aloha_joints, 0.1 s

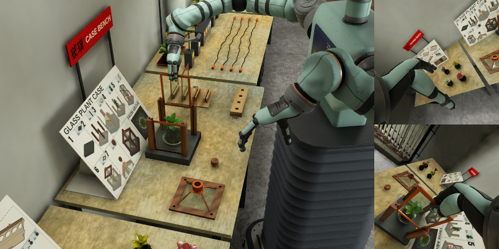R joints 64 64 -60 89 132 -60 -27, 520 -185 272, 3 15 -99, 35 93 15, 0, tips 13 35 103, 18 43 105, 4 43 105. L joints -16 95 49 121 122 -98 61, 353 406 452, 0 0 -100, -100 0 0, 81, tips 13 10 103, 18 -89 104, 3 -89 105. Torso joints 343. Base. Camera 560 1046 1007, -5 -79 -61, -100 8 -2
[-0.286, 1.657, 0.855, 2.108, 2.133, -1.705, 1.061, 1.00, 0.013, 0.010, 0.103, 0.018, -0.089, 0.104, 0.003, -0.089, 0.105, 1.124, 1.123, -1.046, 1.557, 2.304, -1.054, -0.472, 0.00, 0.013, 0.035, 0.103, 0.018, 0.043, 0.105, 0.004, 0.043, 0.105, 0.343, 0.000, 0.000, 0.000]

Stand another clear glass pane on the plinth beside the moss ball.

[-0.287, 1.657, 0.853, 2.108, 2.131, -1.702, 1.060, 1.00, 0.013, 0.010, 0.103, 0.018, -0.089, 0.104, 0.003, -0.089, 0.105, 1.087, 1.123, -1.056, 1.587, 2.251, -0.992, -0.496, 0.00, 0.020, 0.074, 0.074, 0.015, 0.014, 0.085, 0.005, 0.023, 0.091, 0.343, 0.000, 0.000, 0.000]
